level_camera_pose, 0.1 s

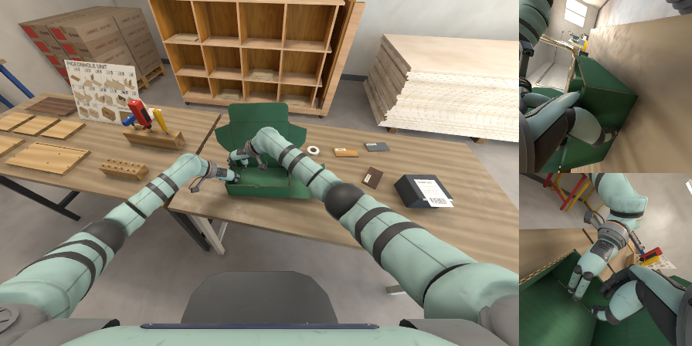R -86 530 453, -9 99 12, -98 -11 14, 21, tips 13 22 104, 18 56 105, 3 56 106. L -114 587 431, 12 90 41, -99 9 8, 5, tips 13 -30 104, 18 -47 104, 4 -48 104. Base. Head 0 49. Camera 609, 0 78 62, 100 0 0
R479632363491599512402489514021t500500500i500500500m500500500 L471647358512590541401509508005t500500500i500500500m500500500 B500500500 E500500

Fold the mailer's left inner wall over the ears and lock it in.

R479631363492599511401491514022t500500501i500501500m500501501 L472647358511590541401509508000t504471485i499516493m500509495
